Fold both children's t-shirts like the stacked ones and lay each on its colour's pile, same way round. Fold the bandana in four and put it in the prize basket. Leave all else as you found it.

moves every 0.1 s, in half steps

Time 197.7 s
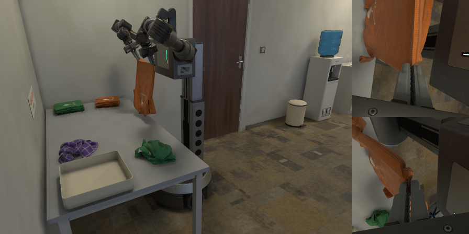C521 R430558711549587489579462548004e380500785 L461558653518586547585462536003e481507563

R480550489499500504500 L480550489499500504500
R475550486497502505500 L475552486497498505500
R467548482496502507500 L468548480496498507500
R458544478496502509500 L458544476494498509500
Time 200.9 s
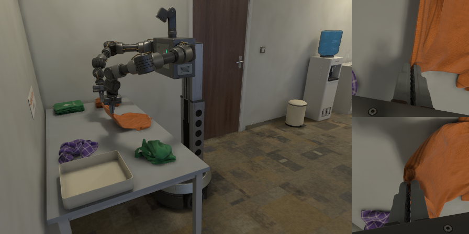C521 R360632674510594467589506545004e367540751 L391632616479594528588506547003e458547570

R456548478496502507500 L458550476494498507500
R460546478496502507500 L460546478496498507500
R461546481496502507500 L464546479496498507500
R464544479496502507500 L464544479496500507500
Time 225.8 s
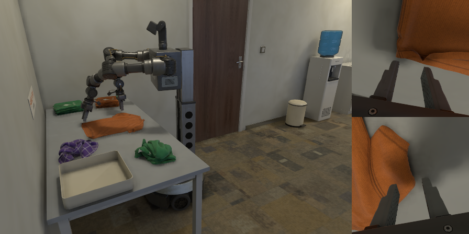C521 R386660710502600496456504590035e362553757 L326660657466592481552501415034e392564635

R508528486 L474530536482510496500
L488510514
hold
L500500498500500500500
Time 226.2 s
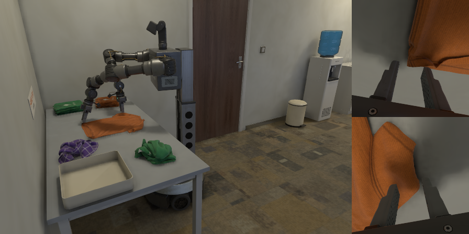C521 R387662709503600496454505588035e362556756 L324662660466591477549496413034e393571647

L500500500
hold
hold
hold
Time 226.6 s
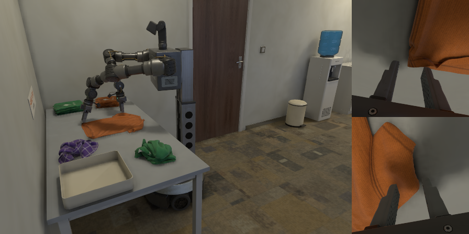C521 R387662709503600495454505588035e362556756 L324662660467591477549496413034e393571647

hold
L500500496
hold
hold
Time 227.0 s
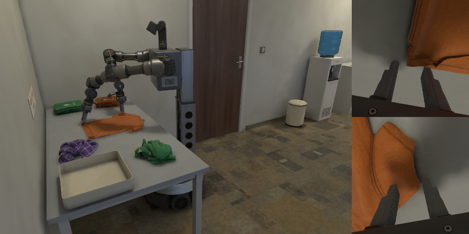C521 R387662709503600495454505588035e362556756 L324662660467591477549496413034e393571647

hold
R502520500500498502500 L508518502500500498500
R504538500 L512534504502500494500e506536506
R506536500500498500500 L512534504e504534506
hold
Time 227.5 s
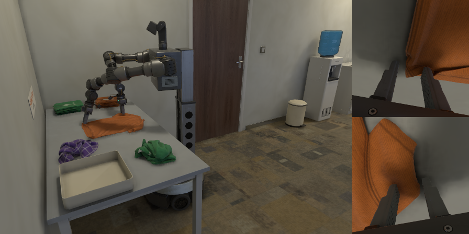C521 R388667709502600495453505588035e362560755 L325667660469592478549495413034e394576648

hold
hold
hold
hold
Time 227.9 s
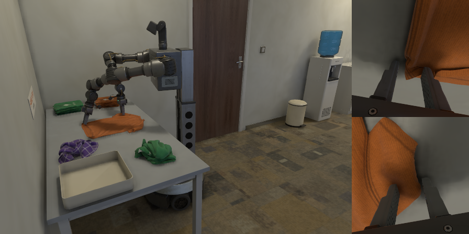C521 R388667709502600495453505588035e362561755 L325667660469592478549495413034e394576648

R498500500
R498500500 L498500500
R498500500
hold
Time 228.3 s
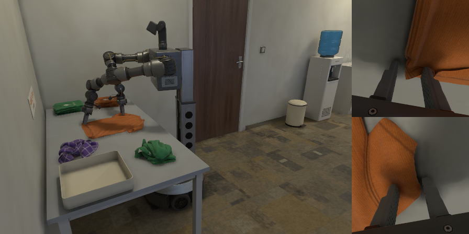C521 R387667709502600495453505588035e362561755 L325667660469592478549495413034e394576648

hold
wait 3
R500502500 L500502500
R500504500 L498506498
R500506500 L498508498
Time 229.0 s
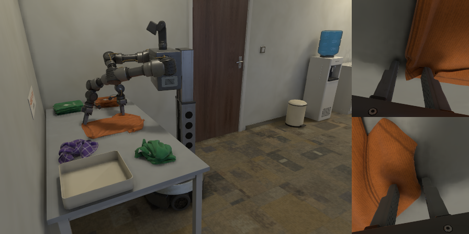C521 R387668709502600495453505588035e362561755 L325668660469592478549495413034e394577649

R500506500 L498506498
R500506498 L498506500
R500506498
R500508500
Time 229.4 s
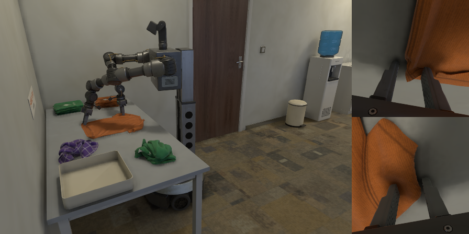C521 R387669709502600495453505588035e362562755 L325668660469592477549495413034e394578650

R500508500500500500495 L500506500500500500495
R502508498 L500508498
R502508496500500500494 L500508496502500500491
R502506496 L500508498502500500500
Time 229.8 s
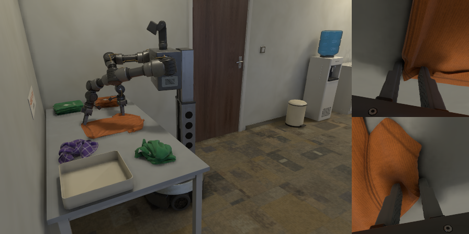C521 R388669709502600495453506588026e362562754 L325668660469592477549495413025e394578649

R502506496502500500495 L502508498502500500496
L502508496
R502506496502500500496 L502508496502500500495
R502506496 L502508494
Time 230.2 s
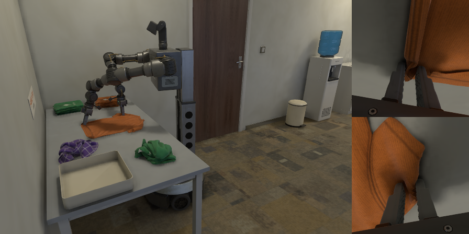C521 R388669708502600495453505588017e362562753 L325668659469592477549495413017e394577647

R502506496500500498495 L502508496500500500496
R502506496 L502508496500500498500
R502506496500500500494 L502508496500500498494
R502506494500500500494 L502508494502500498494
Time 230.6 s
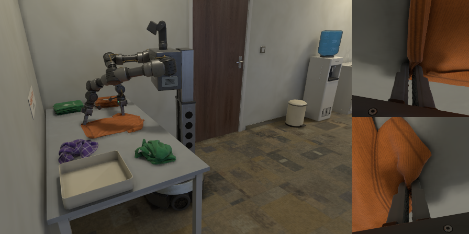C521 R389669707502600495453505588005e362562753 L326668658469592477549495413005e394577646

R502506496 L502510496502500500500
hold
R502506498 L502508498
hold
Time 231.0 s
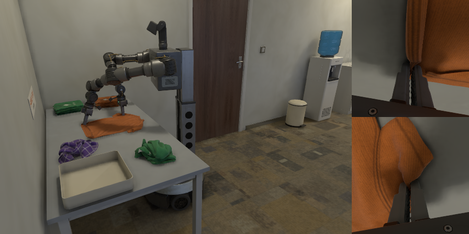C521 R389669707502600495453505588004e362563752 L326668658469592478549496413005e394577645

hold
L500510498
hold
hold
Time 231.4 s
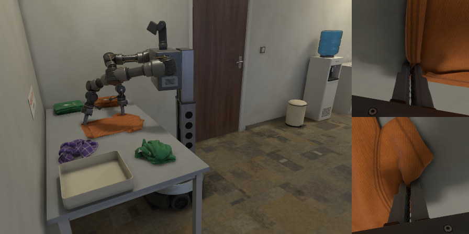C521 R389669706502600495453505588004e362563752 L326668658469592478549496413005e394577645

hold
R500502498 L500506498500500498500
R500496498502502498500 L502504498
R502480496 L502500496506502498500e498498476
R504462494502500500500 L502492496512502500500e500494448
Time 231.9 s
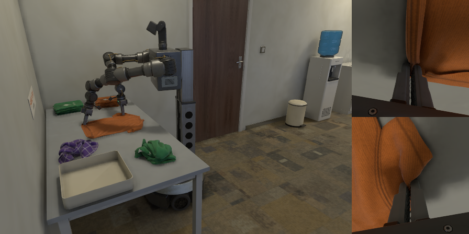C521 R389668706503600496453505588004e362561751 L326668658469593479549496413004e394576644

R506450488504500502500 L502486494516502504495
R508450484 L504482494516502504500
R512454478504500502500 L504482492518504504500
R516458476 L506482490518504504500
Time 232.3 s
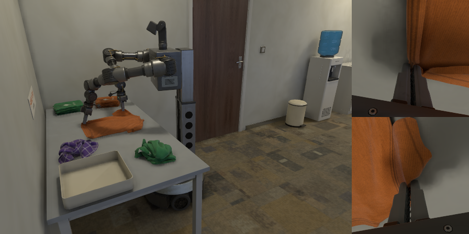C521 R391657703501600498453502588004e363553748 L327665656467594491547508412003e393574631

R518460470504500502500 L506484488516504504500
R520464464 L508486486516502504500
R522470460504500502500 L508488486516502504500
R524476458 L510488482516504504500
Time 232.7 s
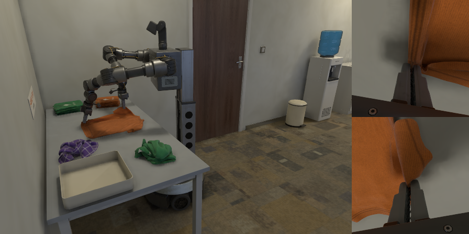C521 R394651697500600500453500588004e366548739 L328662654464593500546517413003e395572618

R524482458504500502500 L510490482516504504500
R526486456 L510494482518504504500
R528494454502500502500e526490442 L510498484518502504500
R526500454502500502500 L510500482516502504500
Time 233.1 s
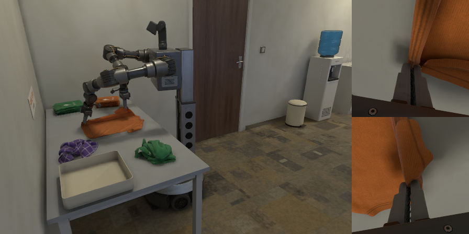C521 R400648687499600502453498588004e370545729 L330661650462592513543530415003e399572606

R524506458504500502500 L510500484516502504500
R524512460 L510502484516504504500
R522518462502500502500 L510506484516504504500
R522524464502498502500 L508508484516504504500
